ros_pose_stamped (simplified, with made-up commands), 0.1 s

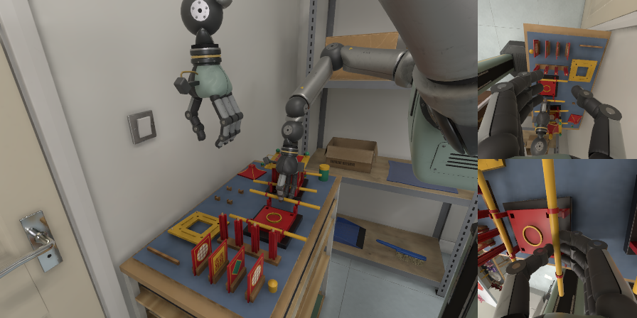R 453 -48 90, 0 33 -94, 0 -94 -33, 7, tips 0 -13 144, 23 11 147, 0 11 147, -23 11 147. L 506 254 398, 0 0 -100, 100 0 0, 45, tips 0 32 145, 23 -30 147, 0 -30 147, -23 -30 147. Base. Camera 188 670 556, 48 -79 -39, -86 -51 -5
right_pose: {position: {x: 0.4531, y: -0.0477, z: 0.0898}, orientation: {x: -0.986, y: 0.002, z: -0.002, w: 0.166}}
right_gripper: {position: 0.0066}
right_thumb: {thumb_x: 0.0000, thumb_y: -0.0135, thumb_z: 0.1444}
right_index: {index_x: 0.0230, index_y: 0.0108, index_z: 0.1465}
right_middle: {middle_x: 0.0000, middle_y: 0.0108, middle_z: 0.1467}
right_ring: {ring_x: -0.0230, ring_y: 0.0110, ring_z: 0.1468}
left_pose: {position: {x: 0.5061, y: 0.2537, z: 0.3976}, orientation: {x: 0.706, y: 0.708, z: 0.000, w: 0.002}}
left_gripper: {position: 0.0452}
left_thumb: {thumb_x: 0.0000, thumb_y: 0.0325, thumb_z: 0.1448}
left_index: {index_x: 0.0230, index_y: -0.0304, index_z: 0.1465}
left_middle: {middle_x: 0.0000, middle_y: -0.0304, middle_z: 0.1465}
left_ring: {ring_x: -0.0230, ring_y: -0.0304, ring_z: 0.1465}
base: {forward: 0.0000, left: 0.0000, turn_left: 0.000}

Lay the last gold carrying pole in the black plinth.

right_pose: {position: {x: 0.4540, y: -0.0488, z: 0.0881}, orientation: {x: -0.986, y: 0.002, z: -0.002, w: 0.166}}
right_gripper: {position: 0.0000}
right_thumb: {thumb_x: 0.0000, thumb_y: 0.0020, thumb_z: 0.1375}
right_index: {index_x: 0.0230, index_y: 0.0019, index_z: 0.1429}
right_middle: {middle_x: 0.0000, middle_y: 0.0020, middle_z: 0.1434}
right_ring: {ring_x: -0.0230, ring_y: 0.0029, ring_z: 0.1436}
left_pose: {position: {x: 0.5059, y: 0.2536, z: 0.3976}, orientation: {x: 0.706, y: 0.708, z: 0.000, w: 0.002}}
left_gripper: {position: 0.0454}
left_thumb: {thumb_x: 0.0000, thumb_y: 0.0318, thumb_z: 0.1445}
left_index: {index_x: 0.0230, index_y: -0.0308, index_z: 0.1466}
left_middle: {middle_x: 0.0000, middle_y: -0.0308, middle_z: 0.1466}
left_ring: {ring_x: -0.0230, ring_y: -0.0308, ring_z: 0.1466}
base: {forward: -0.0003, left: 0.0001, turn_left: 0.000}
